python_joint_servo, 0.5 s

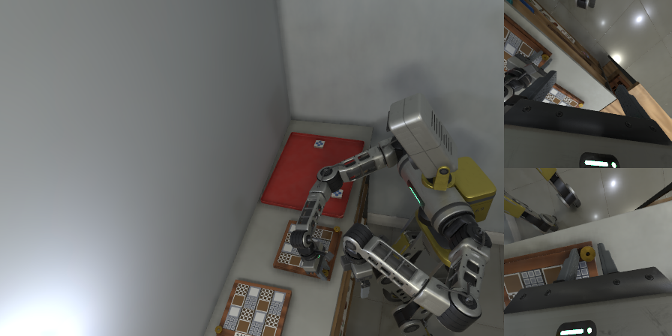R joints 76 4 -82 60 -84 91 -94, 454 41 45, -32 19 -93, 52 86 0, 36. L joints 120 50 -92 103 -67 105 -125, 402 221 298, 0 0 -100, 0 100 0, 110. Torso joints 407. Base. Camera 649 830 1466, -2 -71 -71, -97 19 -16
right.servo_j([1.318, 0.071, -1.423, 1.046, -1.470, 1.582, -1.640])
right.gripper.move(0.036)
left.servo_j([2.086, 0.874, -1.610, 1.791, -1.161, 1.840, -2.175])
left.gripper.move(0.110)
torso.move(0.407)
base.move(0.000, 0.000, 0.000)

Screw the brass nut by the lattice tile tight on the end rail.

right.servo_j([1.392, 0.081, -1.551, 1.288, -1.692, 1.515, -1.391])
